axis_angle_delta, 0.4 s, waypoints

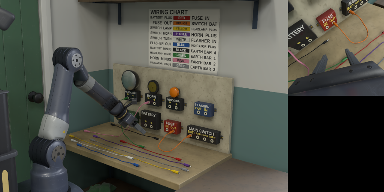R 586 -16 867, 65 -28 -71, -40 -92 0, 61. Base. Camera -749 -1180 1432, 74 63 -22, 65 -76 0

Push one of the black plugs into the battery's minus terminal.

position: 7.7 2.8 -2.8; rotation: 0.00 0.00 -1.00 13.8
base: 0.0 0.0 0.0
